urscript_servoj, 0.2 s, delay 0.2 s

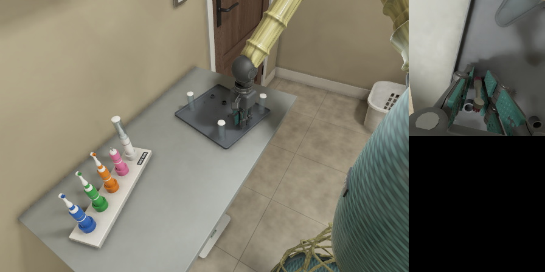R joints 134 47 15 128 -88 -42 -12, 548 -332 29, 0 0 -100, 96 -29 0, 22. Torso joints 663. Base. Camera 290 367 724, 37 -59 -72, -88 -46 -7
servoj([2.3321, 0.8231, 0.2572, 2.2305, -1.5420, -0.7352, -0.2159])
rq_move(205)
set_torso([0.663])
set_base([0.000, 0.000, 0.0000])

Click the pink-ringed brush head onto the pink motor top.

servoj([2.3309, 0.8171, 0.2562, 2.2307, -1.5466, -0.7376, -0.2086])
rq_move(251)
set_base([0.000, 0.000, 0.0001])
